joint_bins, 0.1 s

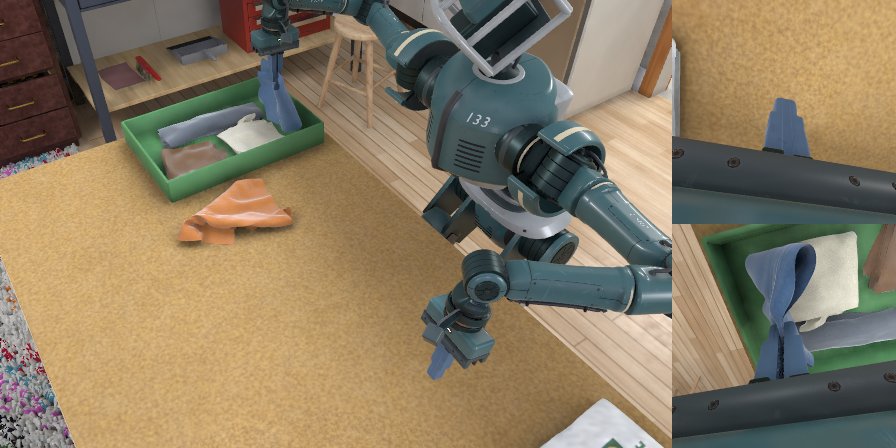R joints 89 106 -68 113 -81 105 -85, 280 -505 176, 7 1 -100, 99 7 8, 3. L joints 121 80 -115 116 -91 80 36, 428 372 119, 27 -1 -96, 0 -100 1, 0. Torso joints 278. Base. Camera 871 787 999, -37 -62 -69, -86 51 1

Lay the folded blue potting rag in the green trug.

126 126 127 127 126 128 129 4 128 128 128 128 128 128 128 9 128 128 128 128
